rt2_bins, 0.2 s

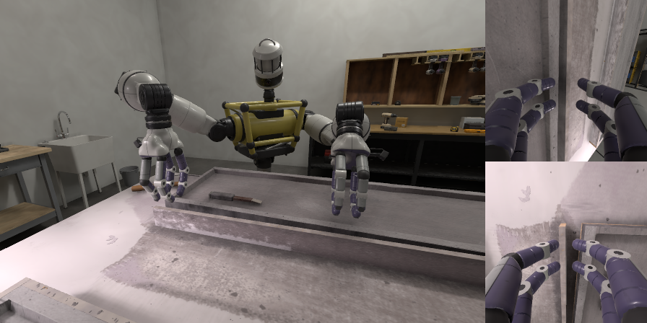R 570 -735 135, 4 -1 -100, -72 69 -3, 29, tips 29 -28 234, 29 27 234, -29 27 234, -29 -27 234. L 953 -266 139, 48 -47 -75, 53 -52 67, 50, tips 29 38 234, 29 -38 235, -29 -38 235, -29 38 235. Camera 1395 -816 488, -87 40 -30, 43 90 -3

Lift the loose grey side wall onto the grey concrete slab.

0 129 120 126 133 134 127 217 128 128 128 128 128 128 128 128 128 128 128 128 131 125 126 128 129 128 191 128 128 128 128 128 128 128 128 128 128 128 128
